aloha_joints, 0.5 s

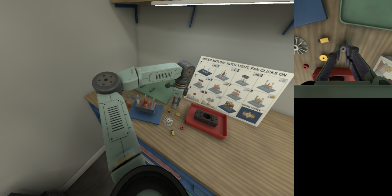R joints -34 105 87 102 75 89 -133, 700 -157 889, 0 0 -100, 90 -43 0, 13. Torso joints 613. Base. Head 3 42. Camera 240 4 1349, 74 4 -67, 5 -100 0
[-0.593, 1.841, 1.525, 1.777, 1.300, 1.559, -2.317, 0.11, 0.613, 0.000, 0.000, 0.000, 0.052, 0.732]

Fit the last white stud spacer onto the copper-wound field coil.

[-0.661, 1.916, 1.410, 1.770, 1.204, 1.649, -2.312, 0.06, 0.613, 0.000, 0.000, 0.000, 0.052, 0.732]
